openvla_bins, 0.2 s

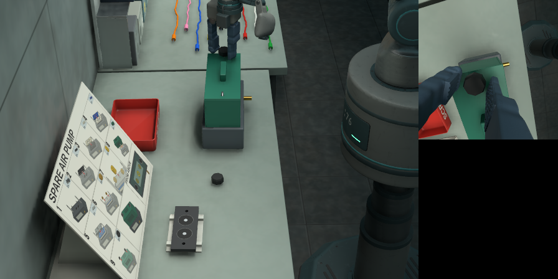R 57 -237 1914, 3 79 61, 85 30 -43, 41. Camera 1146, -2 -80 -60

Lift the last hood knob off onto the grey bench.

123 131 125 129 199 181 116
